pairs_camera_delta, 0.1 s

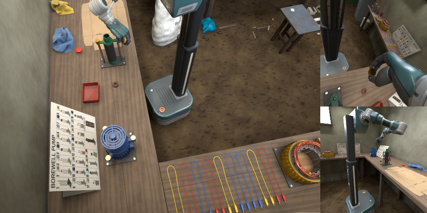R -200 -363 1204, -1 43 90, 87 46 -20, 16, tips 14 31 124, 24 61 125, 6 63 125, -10 43 56, -22 42 51. Base. Camera 2036, 3 -43 -90

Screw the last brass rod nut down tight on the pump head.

position x=+0 y=+0 z=+0 grip=-15 thumb thumb_x=+2 thumb_y=+21 thumb_z=-7 index index_x=-2 index_y=-13 index_z=-5 middle middle_x=+0 middle_y=-10 middle_z=-4 ring ring_x=+0 ring_y=-1 ring_z=+0 little little_x=+0 little_y=+0 little_z=+0 | base forward=-4 left=-33 turn_left=+1.1
